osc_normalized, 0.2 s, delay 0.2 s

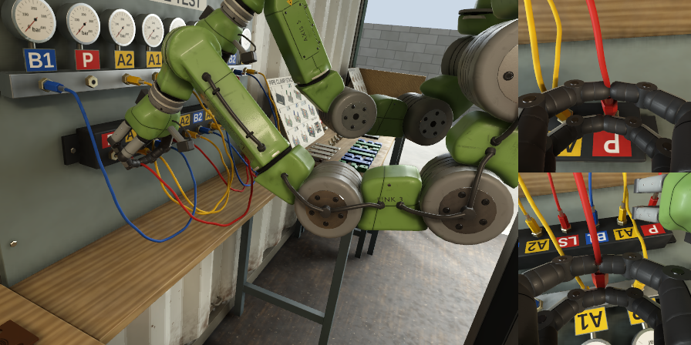R 613 116 362, 57 12 -81, 0 99 15, 0, tips 18 -10 130, 18 0 130, -18 6 133, -18 -5 133. L 651 230 212, 56 -6 -83, 11 99 0, 0, tips 19 11 131, 18 -3 131, -18 -5 133, -18 5 133. Base. Camera 176 708 452, 37 -86 -36, -90 -43 10

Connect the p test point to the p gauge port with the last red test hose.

[-0.003, 0.000, 0.002, 0.000, 0.000, 0.000, 1.00, 0.000, 0.001, 0.000, 0.000, 0.002, 0.000, 0.000, -0.001, 0.002, 0.000, 0.004, -0.001, 0.028, 0.003, -0.004, 0.003, 0.007, 0.021, 0.99, 0.000, -0.007, -0.007, 0.000, 0.012, -0.010, 0.000, 0.015, -0.009, 0.000, -0.012, -0.016, 0.000, 0.000, 0.000]
